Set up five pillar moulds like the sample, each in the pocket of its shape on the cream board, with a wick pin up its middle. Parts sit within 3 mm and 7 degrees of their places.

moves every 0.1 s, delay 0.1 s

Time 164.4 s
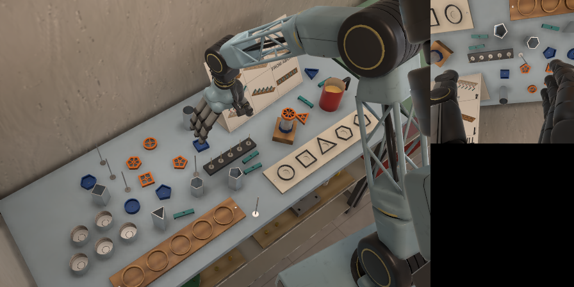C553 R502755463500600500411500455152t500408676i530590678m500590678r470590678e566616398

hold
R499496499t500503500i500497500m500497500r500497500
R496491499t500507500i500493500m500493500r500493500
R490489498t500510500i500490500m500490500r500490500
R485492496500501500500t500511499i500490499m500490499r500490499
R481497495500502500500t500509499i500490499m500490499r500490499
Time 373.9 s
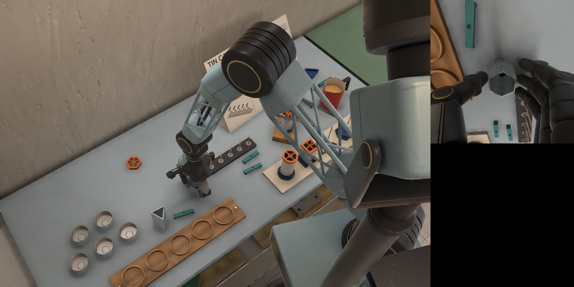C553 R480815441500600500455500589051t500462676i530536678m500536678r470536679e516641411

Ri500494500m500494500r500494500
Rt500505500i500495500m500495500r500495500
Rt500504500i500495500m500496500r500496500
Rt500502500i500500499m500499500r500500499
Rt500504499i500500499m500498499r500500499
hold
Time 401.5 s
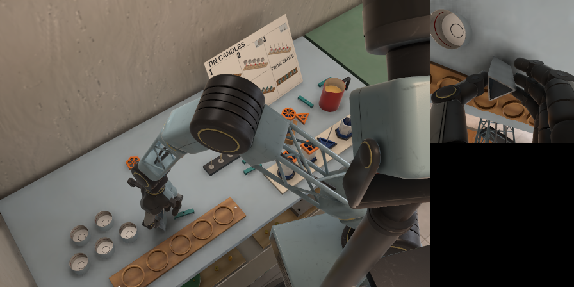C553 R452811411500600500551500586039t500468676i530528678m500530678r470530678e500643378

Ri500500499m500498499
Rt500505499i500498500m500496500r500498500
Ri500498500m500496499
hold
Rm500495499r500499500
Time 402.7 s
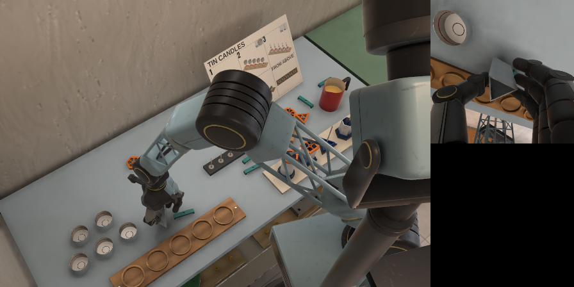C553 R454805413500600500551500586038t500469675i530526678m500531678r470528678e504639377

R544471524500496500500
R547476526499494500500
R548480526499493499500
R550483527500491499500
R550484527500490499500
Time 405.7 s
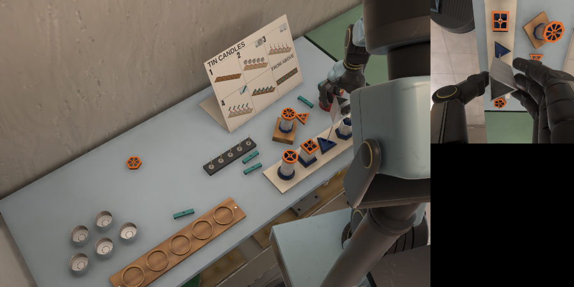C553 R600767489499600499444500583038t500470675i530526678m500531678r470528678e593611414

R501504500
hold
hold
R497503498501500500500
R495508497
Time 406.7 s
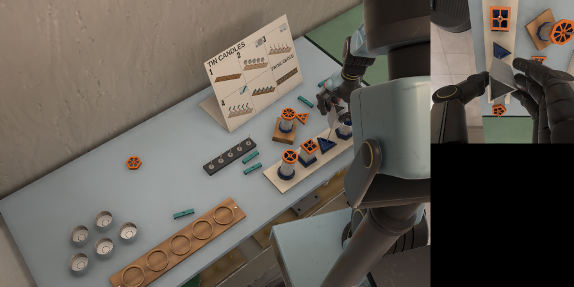C553 R599777488499600502443498582038t500470675i530526678m500531678r470528678e593615420

R500537500
R500538500
R500537500i500499500m500494499r500499500
R501531500
R500524500
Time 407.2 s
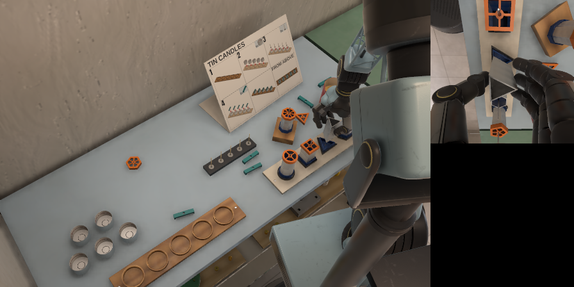C553 R599796488499600501443498582038t500470675i530526678m500531678r470528678e595625435

R500516499
R500512500
R501509500
R501508500
R500505499
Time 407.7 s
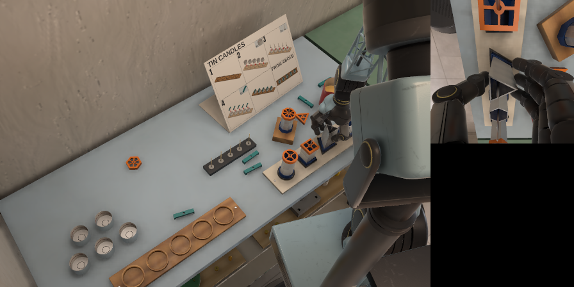C553 R600805488499600501443498582038t500469676i530525677m500531678r470527678e596630441

R500502500
hold
hold
Rt500502500m500497499
Rt500501500m500499500
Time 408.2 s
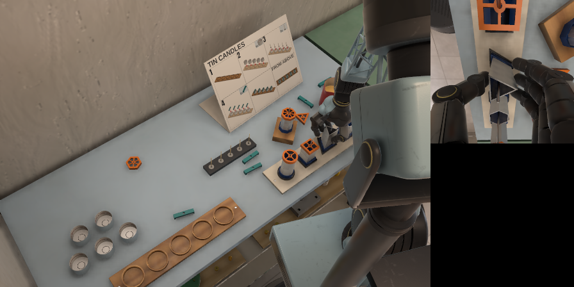C553 R600806488498600502443498582038t500469676i530525677m500531678r470527678e596631442

Rt500499500i500501500m500501500r500501500
Rm500501500
Rt500499500i500502500m500501500r500502500
Rt500498500i500502500m500501500r500502500
Rt500495500i500506500m500505500r500506500
Rt500494500i500508500r500506500
Rt500496500i500507500m500503499r500505500
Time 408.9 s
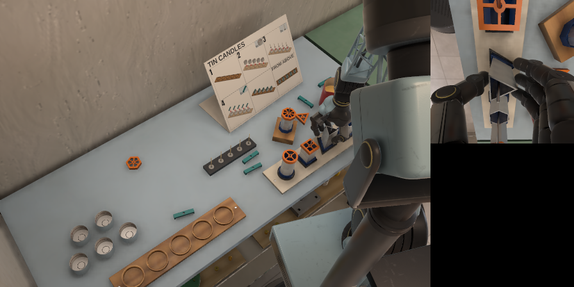C553 R600806488499600502443498582043t500467676i530528678m500533679r470530678e596631442

Ri500505500m500500499r500503500
Rt500499500
hold
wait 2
R500491500t500496500i500504500m500503500r500504500
R500479500t500493500i500507500m500507500r500507500e494486485
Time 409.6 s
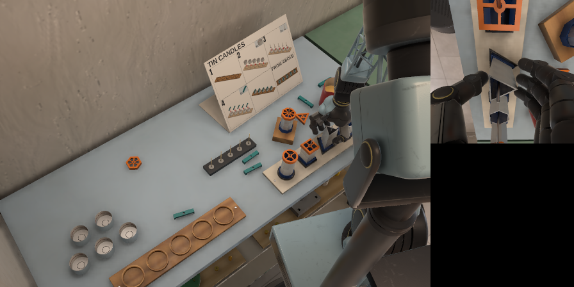C553 R600806488499600502443498582050t500463676i530535678m500536678r470535678e596631442

R499463499t500493500r500507500
R496453499
R487448499
R476450498
R461462497500499500500
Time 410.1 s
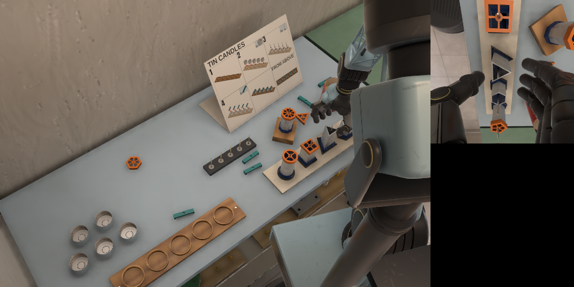C553 R598788488498600502444497582063t500456676i530542678m500542678r470542678e592620428

R451475495
R444490494499498500500
R442499494499497500500
R441507494499496500500
R442510494500496500500
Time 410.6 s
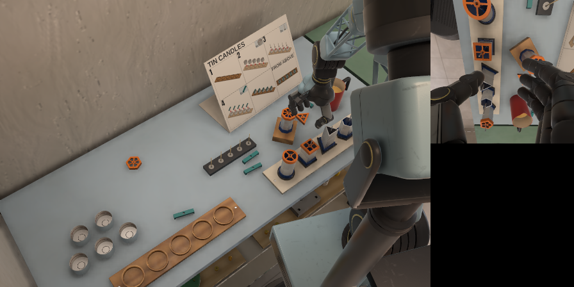C553 R571777486499600502441498581063t500456676i530542678m500542678r470542678e578615418

R442512493500496500500
R442512493500495500500
R442512494500495500500
R442511494500494500500
R442512493500494500500
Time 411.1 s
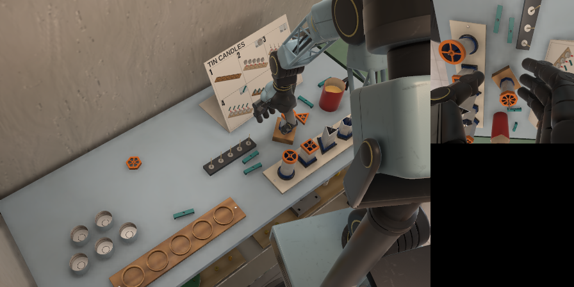C553 R545782483499600501435499576063t500456676i530542678m500542678r470542678e566618420

R442512494500494501500
R443512494500494501500
R443512494500494500500e466515500
R442511493500494500500e465517499
R442512493500494500500
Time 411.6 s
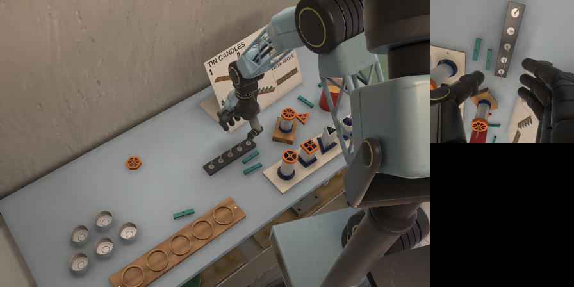C553 R516788481500600501428499569063t500456676i530542678m500542678r470542678e550626423

R443512494500494501500
R443512494500493501500
R442512493500493500500
R442511493501494500500
R443511493501495501500
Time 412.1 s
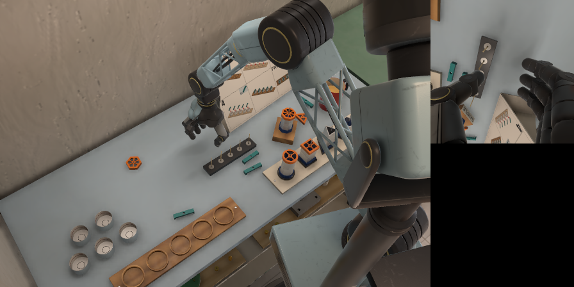C553 R486794478500600500420500560063t500456676i530542678m500542678r470542678e533636423

R443511494500495501500
R443512494500495500500
R442513493500495500500
R442513493500496501500
R443513493500497501500
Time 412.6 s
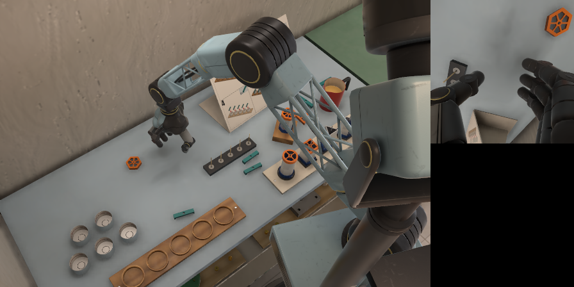C553 R457800475501600500415501553063t500456676i530542678m500542678r470542678e517649423

R444515494500497501500
R445518494
R450523494501499501500
R457526495501499501500e472540494
R471526496
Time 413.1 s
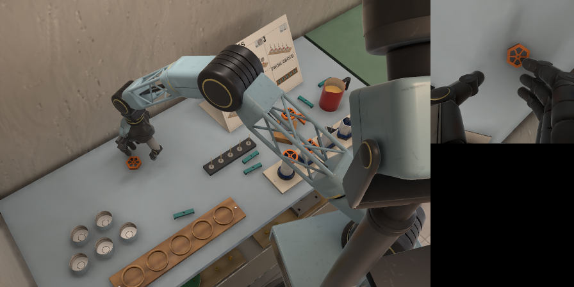C553 R429809473501600499413501550063t500456676i530542678m500542678r470542678e502667422

R485522499
R497513501
hold
R500500500
hold
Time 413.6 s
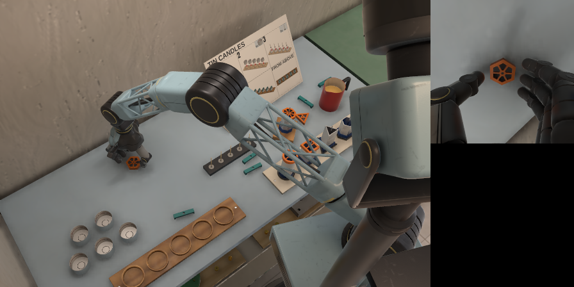C553 R421818472500600500413500549063t500456676i530542678m500542678r470542678e496678421

hold
R501503500t500501500
R501507499t500503499i500499500m500499500r500499500
R500511500t500501500
R500510500t500501500
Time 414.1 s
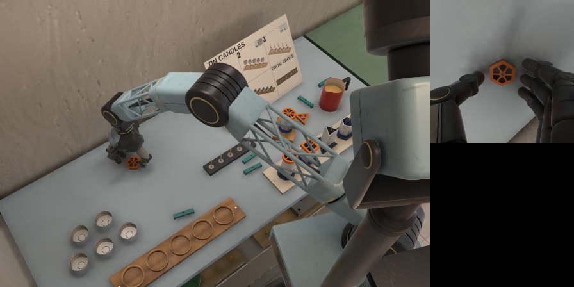C553 R421820472500600500413500549062t500457676i530542678m500542678r470542678e496679422

R500506500t500503500i500498500m500498500r500498500
Rt500501500
Rt500503500i500499500r500499500
Rt500503500i500499500m500498500r500498500
Rt500504500i500499500
Ri500498500m500498500r500498500
Rt500503500i500498500m500498500r500498500
